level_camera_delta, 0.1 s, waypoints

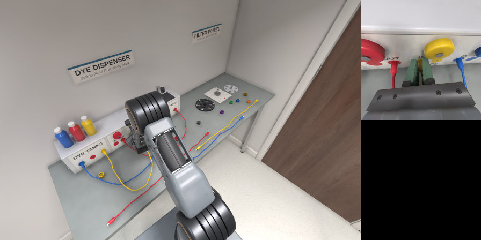R -260 687 588, -47 49 73, 71 -28 64, 12. Base. Camera 747, 0 70 72, 100 0 0

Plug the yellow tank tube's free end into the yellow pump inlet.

R499501500499500500512 B500500500
